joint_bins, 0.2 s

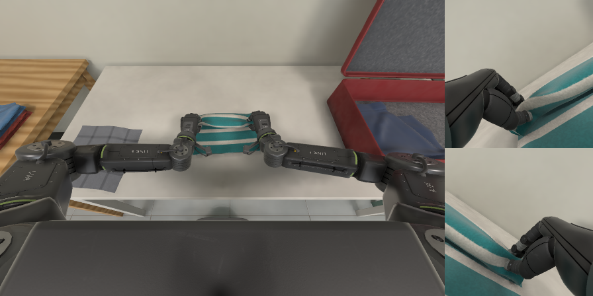R joints 49 49 -88 119 -33 -62 105, 525 -109 802, 65 20 -74, 75 4 66, 5, tips 14 22 105, 21 37 104, 5 42 107, -11 39 102, -23 40 92. L joints 55 43 -98 119 -30 -75 109, 516 91 800, 66 -15 -74, -75 -4 -66, 5, tips 14 -24 105, 17 -42 105, 1 -40 107, -11 -39 102, -23 -40 92. Torso joints 632. Base. Head 0 60. Camera 119 0 1285, 50 0 -87, 0 -100 0

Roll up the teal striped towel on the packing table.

128 128 128 128 128 128 128 0 128 128 128 128 128 128 128 128 128 128 128 128 128 128 128 127 128 129 128 127 128 127 2 128 128 128 128 128 128 128 128 128 128 128 128 128 128 128 128 128 128 128 128 128
